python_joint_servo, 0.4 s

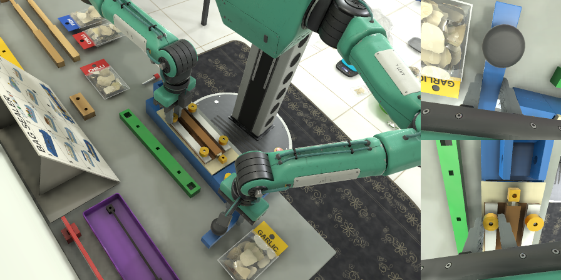R joints 86 12 -89 99 86 -91 -6, 506 57 91, 0 0 -100, -100 -6 0, 23. L joints 95 59 -107 99 91 -78 -142, 585 368 49, -1 0 -100, -4 -100 0, 27. Torso joints 539. Base. Camera 966 497 854, -50 -33 -80, -68 72 13
right.servo_j([1.496, 0.209, -1.548, 1.736, 1.494, -1.587, -0.111])
right.gripper.move(0.023)
left.servo_j([1.666, 1.030, -1.864, 1.735, 1.588, -1.357, -2.484])
left.gripper.move(0.027)
torso.move(0.539)
base.move(0.000, 0.000, 0.000)

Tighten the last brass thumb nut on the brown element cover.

right.servo_j([1.505, 0.209, -1.537, 1.733, 1.507, -1.601, 0.778])
right.gripper.move(0.000)
left.servo_j([1.676, 1.031, -1.858, 1.737, 1.597, -1.374, -2.484])
left.gripper.move(0.000)
torso.move(0.532)
